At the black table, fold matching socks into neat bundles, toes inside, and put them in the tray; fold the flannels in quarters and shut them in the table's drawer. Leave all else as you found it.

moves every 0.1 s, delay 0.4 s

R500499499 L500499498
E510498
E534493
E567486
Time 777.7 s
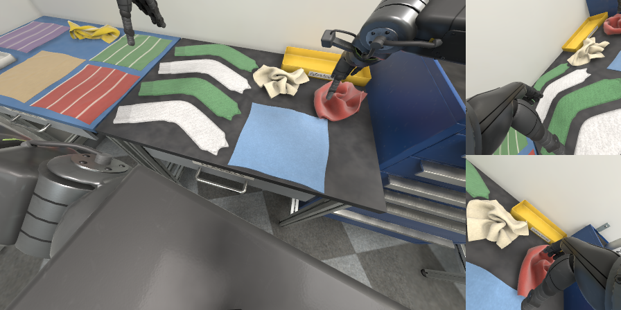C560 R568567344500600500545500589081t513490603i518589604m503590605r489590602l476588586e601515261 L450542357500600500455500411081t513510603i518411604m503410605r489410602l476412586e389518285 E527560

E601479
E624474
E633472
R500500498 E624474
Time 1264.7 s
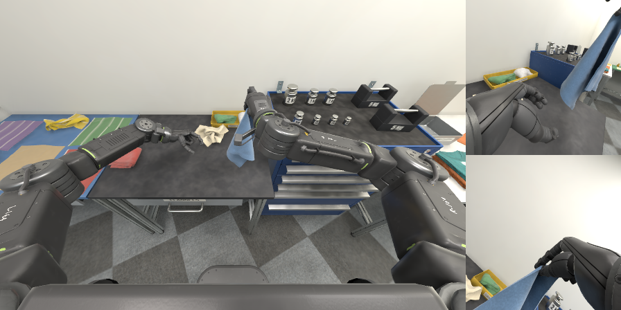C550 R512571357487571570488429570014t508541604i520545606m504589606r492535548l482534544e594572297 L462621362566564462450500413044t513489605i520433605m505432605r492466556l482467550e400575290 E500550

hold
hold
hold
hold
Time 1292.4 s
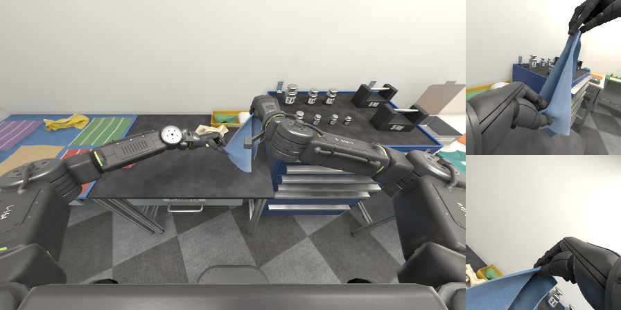C550 R517572353487574566485432572000t509537605i521542606m506550607r492536547l481535543e600571293 L492609348571564472452515413000t512469606i522459605m505458606r492464547l482465543e397571289 E500550

R505508494498499499500 L490491492511495507500e492479494
R505509493498499500500 L491491491512494508500e488504486
R505512492498499500500 L490490491514491509500e485524479
R505514491498499499500 L487489492516489511500e486531477
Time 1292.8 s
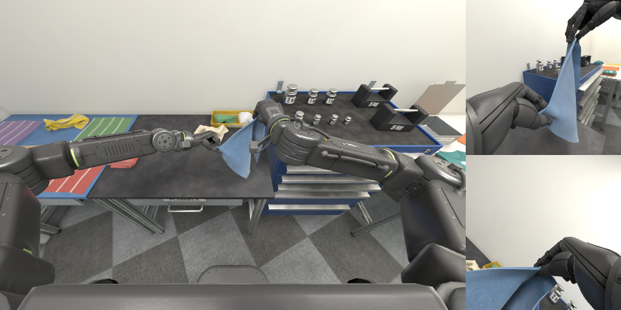C550 R520576351486576564483435574000t509537605i521542606m506550607r492536547l481535543e603572291 L486606347564576491458525413000t512469606i522459605m505458606r492464547l482465543e392558288 E500550

R505515491497498499500 L486487494517488511500e489527479
R504517492 L487487494517487512500e493521484
R503518492497498500500 L488488495516487511500
R502518492 L490490494515487511500
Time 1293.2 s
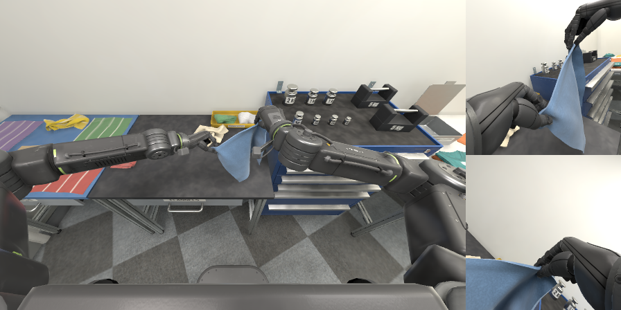C550 R521579349485577562483436575000t509537605i521542606m506550607r492536547l481535543e605573288 L483604345557582505462532413000t512469606i522459605m505458606r492464547l482465543e388562282 E500550

R501518492498499499500 L491490495514488511500
R500517492498499499500 L493491494513488511500
R500517492497499499500 L494491494513488510500
R500516493 L495492495511489510500
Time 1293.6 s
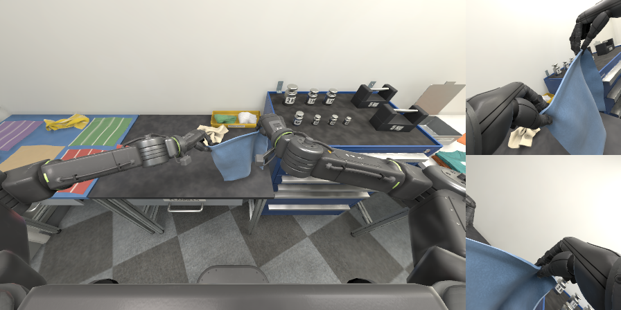C550 R522586346484579559480439577000t509537605i521542606m506550607r492536547l481535543e607574285 L478600344542586530470544415000t512468606i522459605m505458606r492464547l482465543e386568277 E500550

R499515493498499500500e501504497 L496493495510489509500
R499514494498499500500e500502498 L497493496509489509500
R499512495 L498494495508490508500
R499509496499499499500 L499496496506493506500
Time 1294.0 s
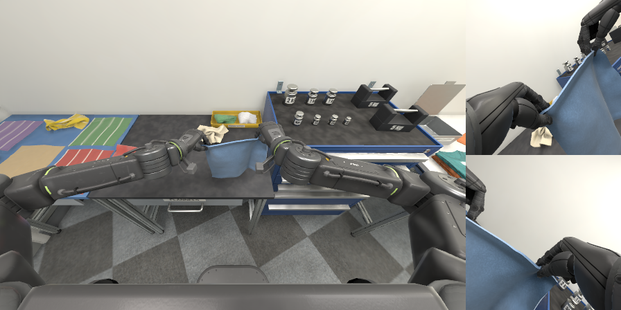C550 R522592344485581557479441578000t509537605i521542606m506550607r492536547l481535543e608577284 L476598343527585546475552418000t512468606i522459605m505458607r492464547l482465543e386571277 E500550

hold
hold
L499499499
hold
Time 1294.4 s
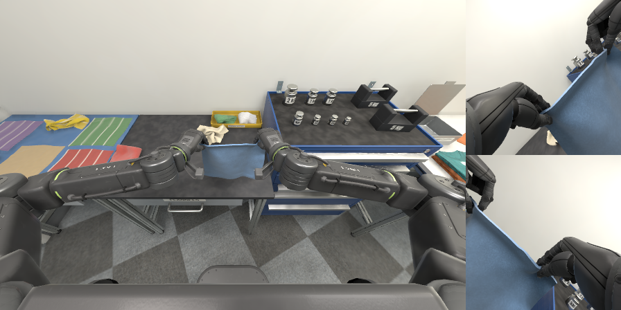C550 R521595343484582556478442579000t509537605i521542606m506550607r492536547l481535543e608578283 L475596342516582554479557420000t512468606i522459605m505458607r492464547l482465543e389573280 E500550

hold
hold
hold
hold
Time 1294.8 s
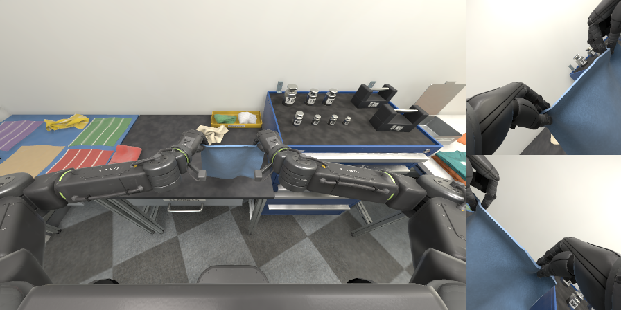C550 R521596343484582555478442579000t509537605i521542606m506550607r492536547l481535543e608578283 L475596342514582555479557421000t512468606i522459605m505458607r492464547l482465543e390574280 E500550

L500499499
hold
hold
hold
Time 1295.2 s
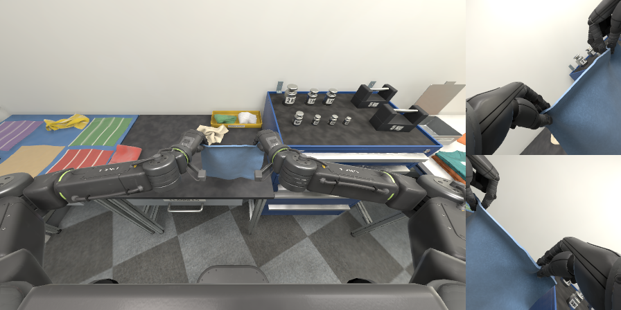C550 R521596343484582555478442579000t509537605i521542606m506550607r492536547l481535543e608578283 L475596342514582556479557421000t512468606i522459605m505458607r492464547l482465543e390573280 E500550

hold
hold
hold
hold
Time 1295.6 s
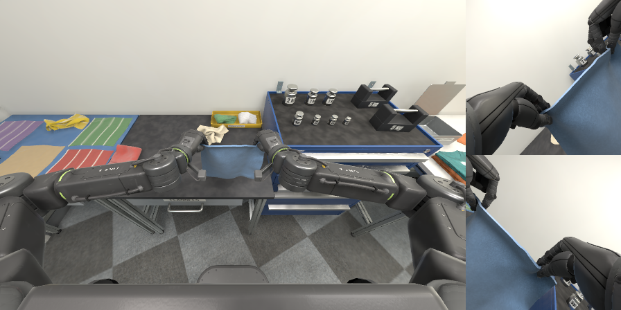C550 R521596343484582555478442579000t509537605i521542606m506550607r492536547l481535543e608578283 L475596342514582556479557421000t512468606i522459605m505458607r492464547l482465543e390573280 E500550

hold
R501504500499500500500 L500504500499500500500
R501510502498500500500 L500509502
R501514504497500499500 L500514504498500501500
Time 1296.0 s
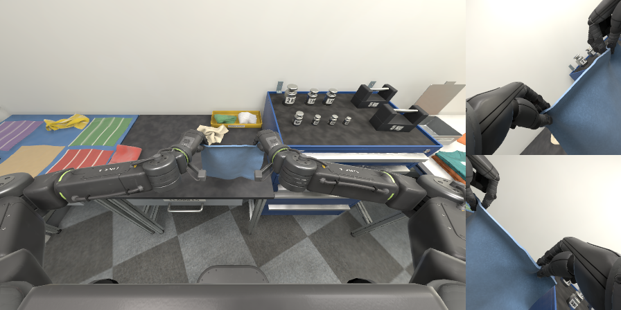C550 R521596343484582555478442579000t509537605i521542606m506550607r492536547l481535543e608578283 L475596342514582556479557421000t512468606i522459605m505458607r492464547l482465543e390573280 E500550

R500516506497500499500 L500516506497500501500
R500516509496500499500 L500517509495500501500
R500516512495500499500 L500516512494500501500
R500515517494500498500 L500515516493500501500
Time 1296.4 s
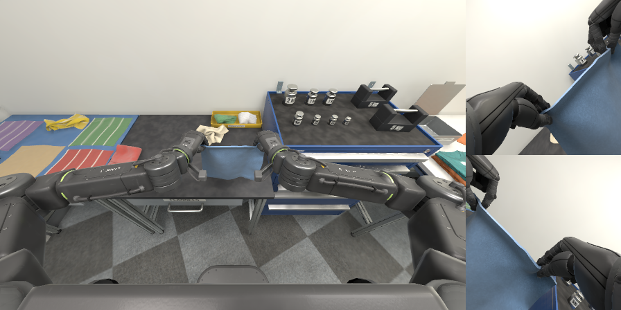C550 R521599344485583554477444580000t509537605i521542606m506550607r492536547l481535543e607579283 L475599343514583554479556420000t512468606i522459605m505458607r492464547l482465543e390575281 E500550

R500514520493500498500 L500514520493500502500e506497510
R500515523493500498500 L499515523493500502500e507496511
R500516523493500498500 L499516524494500502500e508497511
R501517523494500498500 L500517524494501501500
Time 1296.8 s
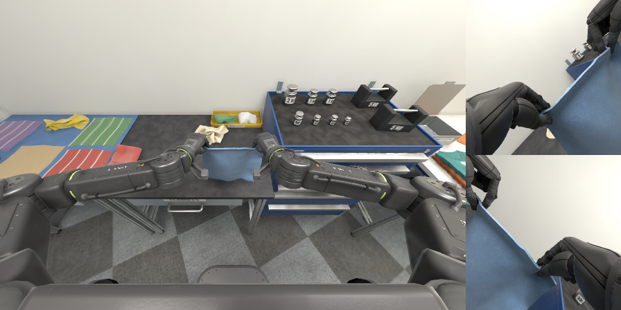C550 R521605348486586549477449583000t509537605i521542606m506550607r492536547l481535543e606580284 L475605347512586549479550416000t512468606i522459605m505458607r492464547l482465543e392576282 E500550

R500517523495500498500 L500518523495500501500
R501518523496500499500 L500518523495500501500
R500519523496500499500e488500511 L499518522496500501500
R500519522496500499500 L499518522496500501500
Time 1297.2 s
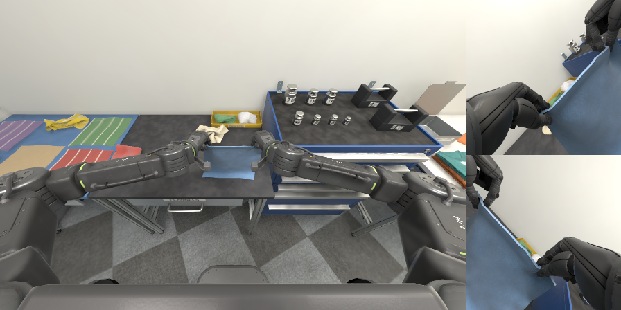C550 R521610355488590542476456587000t509537605i521542606m506550606r492536547l481535543e603580287 L475610355511590542478544413000t512468606i522459605m505458607r492464547l482465543e395575285 E500550

R500519521496500499500 L499519521496500501500
R500519520497500499500 L500519520
R501519518498501499500 L499519518498501500500
R501518517498501499500 L500519516498501500500
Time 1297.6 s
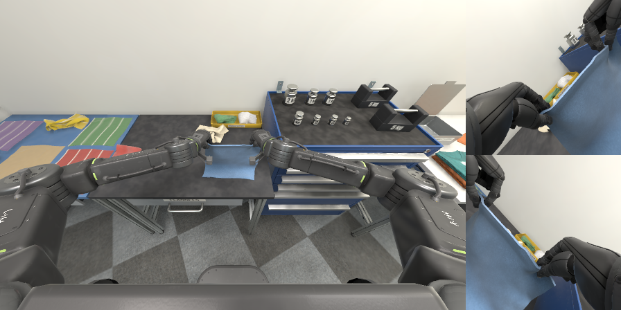C550 R521617363489592537475461589000t509537605i521542606m506550606r492536547l481535543e599580290 L475616362509592538477539411000t512468606i522459605m505458607r492464547l482465543e398576288 E500550

R501518515 L499518515
R500517514499500499500 L499517514499500500500e511503507
R501516513 L499516513499500501500
R501514511499500500500 L499514511
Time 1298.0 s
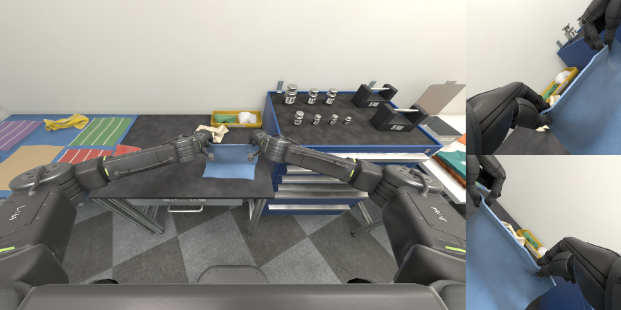C550 R521622368490593535475464590000t509537605i521542606m506550606r492536547l481535543e596581292 L475622368509593535477537410000t512468606i522459605m505458607r492464547l482465543e402578291 E500550

R501512509499500500500 L500512509499500500500
R501508505 L499508506
R500504502
R500501500 L499501500
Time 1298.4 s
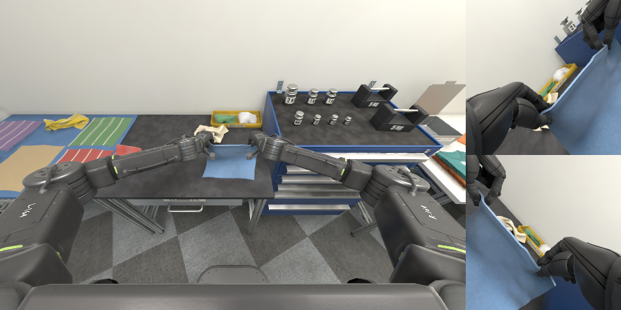C550 R521628373490594534475465590000t509537605i521542606m506550606r492536547l481535543e592583293 L475628372508594534476535409000t512468606i522459605m505458607r492464547l482465543e405579293 E500550

L500500499500500500500
hold
hold
R500502496501500500500 L498502496501501500500
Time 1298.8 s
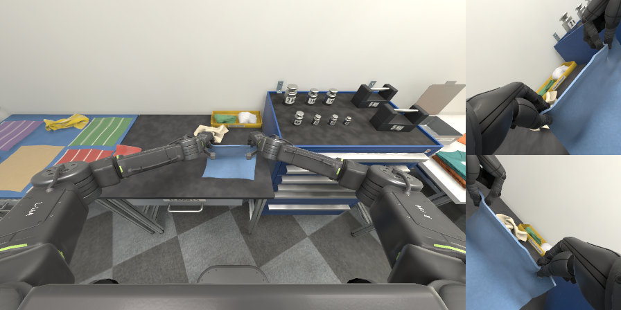C550 R521630374490594533475466590000t509537605i521542606m506550606r492536547l481535543e591584294 L475630374508594533477534409000t512468606i522459605m505458607r492464547l482465543e406580293 E500550

R499505491502501500500 L497505493502501499500
R498508487504502501500 L495509490504502499500
R497510484505502501500 L494511488505502498500
R496512482505502501500 L493513486505502498500
R495514481505502501500e500516489 L493515485506502498500
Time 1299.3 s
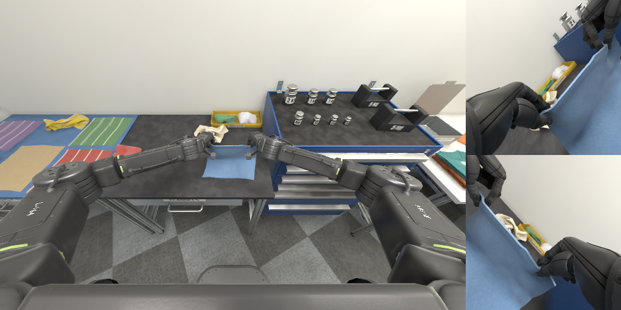C550 R520631374490594533475465590000t509537605i521542606m506550606r492536547l481535543e591585293 L474631374508594534476535409000t512468606i522459605m505458607r492464547l482465543e406580292 E500550

R495515479506502501500e499517488 L493516484506503498500
R495517478506502502500e499518487 L493518483506503498500
R495518477507502501500 L493518483506503498500
R495519478507502501500 L493519482506502498500
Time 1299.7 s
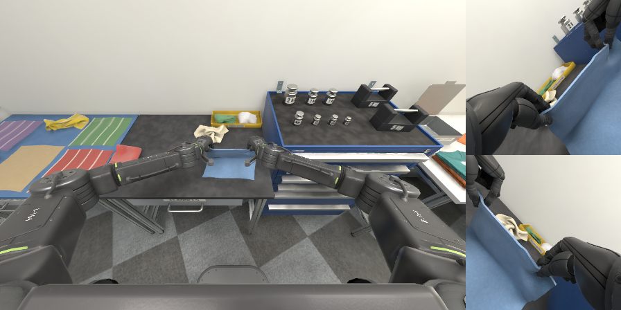C550 R519635368490592539478460589000t509537605i521542606m506550606r492536547l481535543e592590290 L473635370511591539475540412000t512468606i522459605m505458607r492464547l482465543e403585288 E500550

R495519478507502501500 L493519483506502498500
R496520480506502502500 L493520484506502498500
R496520482506502501500 L495520486506502498500
R497521485505502501500 L495520488505502498500e501516484
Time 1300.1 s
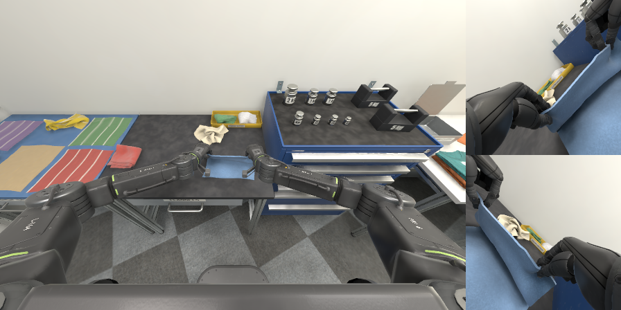C550 R517640362490588545480453586000t509537605i521542606m506550606r492536547l481535543e591596285 L471641365514588545473547416000t512468606i522459605m505458607r492464547l482465543e401590282 E500550

R497520487505502501500 L496519490505502498500e502514486
R498519488505501501500 L496518492504501498500
R499517490504501501500 L497516493504501498500
R499515492504501501500 L497514494503501499500
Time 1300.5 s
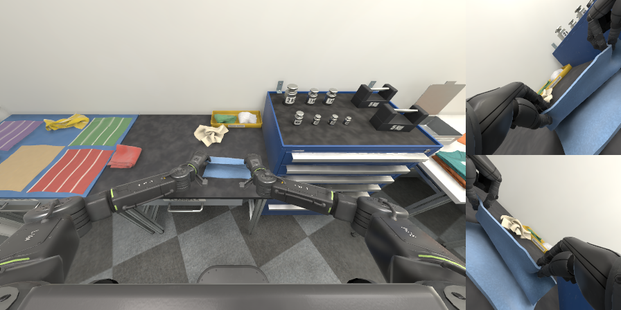C550 R516646357489586551483448584000t509537605i521543606m506550607r492536547l481535543e590602280 L470646361516585550473552419000t512468606i523459605m505458607r492464547l482465543e400596276 E500550

R499511495 L498510495
hold
hold
hold
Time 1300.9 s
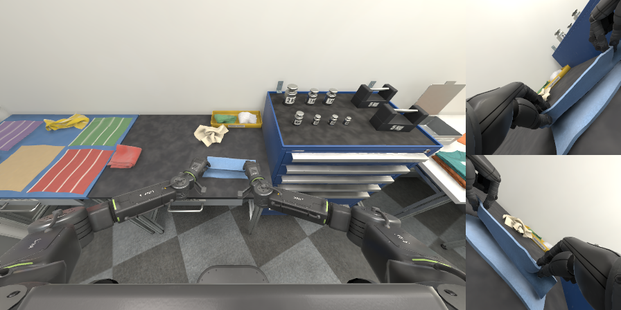C550 R515653353489583555485444581000t509537605i521543606m506550607r492536547l481535543e588607276 L469652358519582554473557422000t512468606i523459605m505458607r492464547l482465543e401600272 E500550

hold
R502498499m499490495 L500498499
R502497498t505511496i498496498m499495496r500499501l500500501 L499497498t501488496i497503499m500504497r500500501l500500501
R502496498t504494500i500510501m500503498r500498505l500499502 L499497498t501502498i498493500m501492498r500501505l501501505
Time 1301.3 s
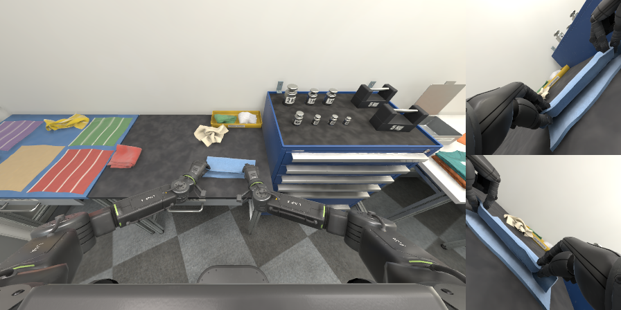C550 R515654353489582557485442580000t509537605i521543606m506550607r492536547l481535543e587608276 L469654358519582554473557423000t512468605i523459605m505458607r492464547l482465543e402602271 E500550

R501496497t504484500i499516500m500508499r500499505l501498506 L499496497t500512499i499485500m500484499l500501504
R500496495t504480499i500515499m500509499r500499507l501499504 L499496495t500515499i499483500m500484499r500501507l500501505
R500496493i499511498m500507500e503497501 L499496493i499487499m500488500r500501504l500501503
R500496490t500493499i499504499m500503500r500499503l500500501 L499496490t500505500i499494500m500495500
R500495488t500498500i499501500l500500501 L499495487i499499500m500499500r500500501
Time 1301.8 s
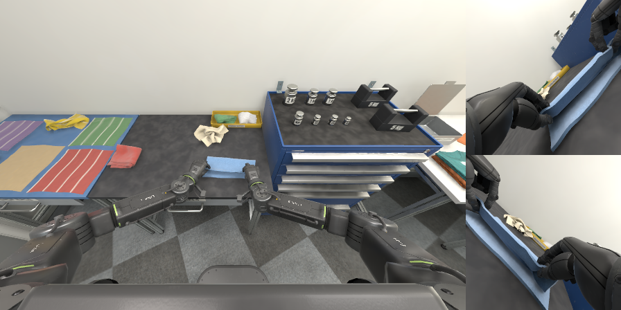C550 R515653352489582557485442580012t512529605i521553606m506555605r492535551l482534547e588608275 L468653357519582554473557423012t513473604i521449605m505447605r492465551l482466547e401601271 E500550

R500493484 L499493484l500500501
R500490482l500500501 L499491481
R501486480 L499486480
R500482479 L499482479
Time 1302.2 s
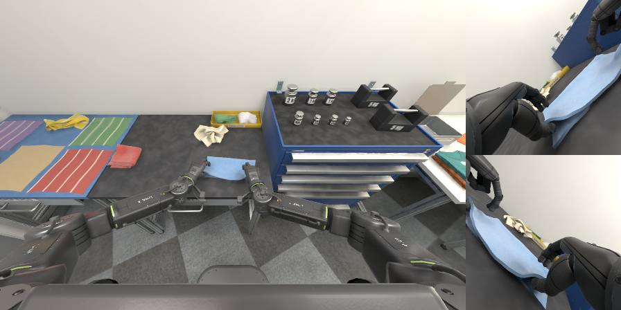C550 R515652350489582557485442580029t513519604i520560605m505560605r492534555l482534548e589607275 L468652355519582554473557423029t513482604i520440605m505439605r492466555l482467549e400600269 E500550

R501477479 L499477480
R500473481 L499473481
R500473485e510492501 L499473484
R500475489 L499475488
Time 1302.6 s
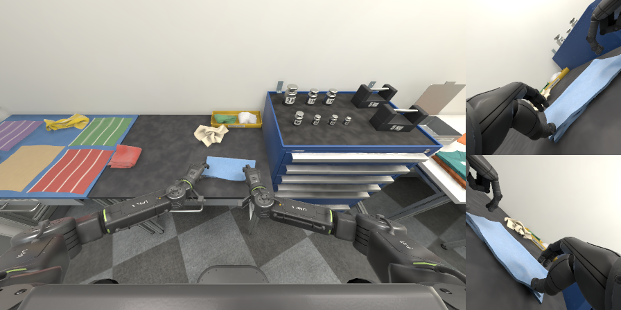C550 R515648344489582557485442580029t513519604i520560605m505560605r492534555l482534549e592607273 L468648349519582554473557423029t513481604i520440606m505440605r492466555l482467550e396598266 E500550

R500483493 L499483493
hold
hold
hold
